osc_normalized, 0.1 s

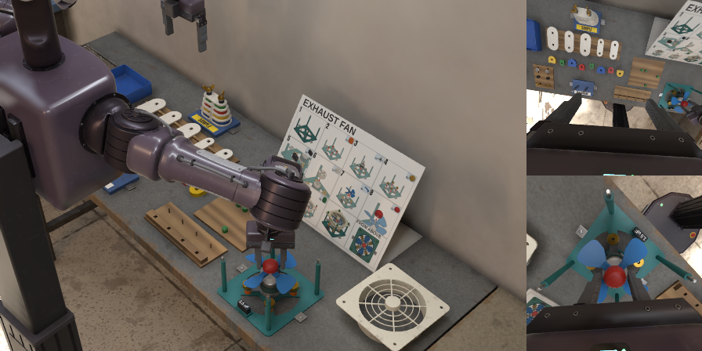R 339 -330 108, 0 0 -100, -66 75 0, 45. L 510 114 467, 0 0 -100, 0 -100 0, 110. Base. Camera -576 -1173 1452, 55 52 -65, 68 -73 -1

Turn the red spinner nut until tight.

[-0.001, 0.003, 0.002, 0.000, -0.006, 0.311, 0.19, 0.000, 0.000, 0.000, 0.000, 0.000, 0.000, -1.00, 0.000, 0.000, 0.000]
